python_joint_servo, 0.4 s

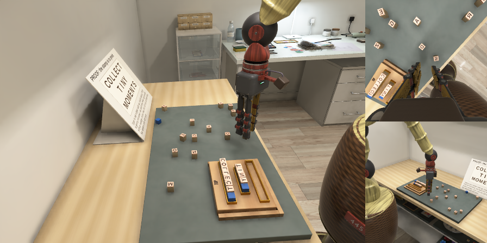R joints 47 0 37 111 2 32 21, 320 -304 90, 1 2 -100, -94 -34 -1, 32. Torso joints 172. Camera 703 157 472, -30 -80 -53, -93 38 -5
arm.servo_j([0.820, 0.001, 0.652, 1.941, 0.031, 0.552, 0.374])
arm.gripper.move(0.032)
torso.move(0.172)

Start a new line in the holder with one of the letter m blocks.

arm.servo_j([0.904, 0.036, 0.665, 1.916, 0.003, 0.523, 0.167])
